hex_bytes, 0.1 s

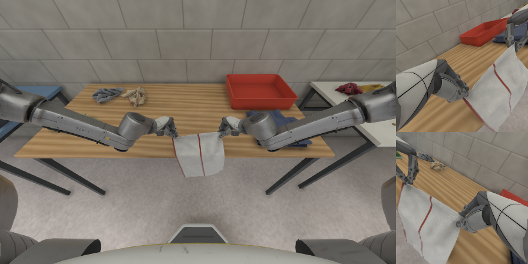R 116 507 424, -28 96 4, -29 -13 95, 0, tips 18 48 134, 26 57 137, 4 52 135, -11 51 131. L -118 506 423, 28 96 4, -29 12 -95, 0, tips 17 -44 135, 25 -54 136, 4 -50 135, -12 -51 131. Base. Head 0 49. Camera 623, 0 75 66, 100 0 0

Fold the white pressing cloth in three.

7C78898568017DA847FF78008008008008008008008008008008008007C57848517FF7E17D0FF2800800800800800800800800800800800800800800800800800
